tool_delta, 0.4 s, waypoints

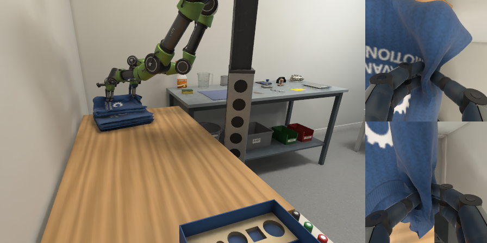R -362 354 1464, -26 93 26, -36 -34 87, 5, tips 0 -13 145, 12 9 147, -12 8 148. L -508 354 1381, -34 89 29, -46 -43 78, 5, tips 0 12 145, 12 -10 147, -12 -10 147. Base. Camera 1284, 0 35 94, 100 0 0

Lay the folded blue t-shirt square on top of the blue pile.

R500504501499500500495t500523488i500482490m500479489 L500505502499501500495t500478489i500520491m500518492 B500500500
